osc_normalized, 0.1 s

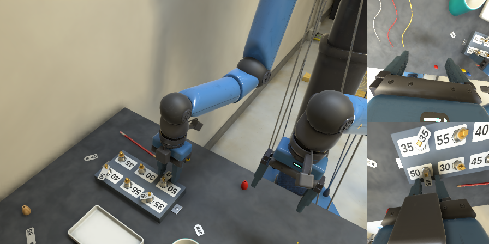R 481 -377 902, 11 -6 -99, -21 -98 4, 36. L 518 -93 1027, 13 -16 -98, -12 -98 15, 94. Camera 968 -121 1602, -67 -29 -68, -40 92 0

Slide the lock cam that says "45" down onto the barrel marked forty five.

[-0.001, 0.000, -0.002, 0.000, 0.000, 0.000, 0.99, 0.000, 0.000, 0.000, 0.000, 0.000, 0.000, -1.00]
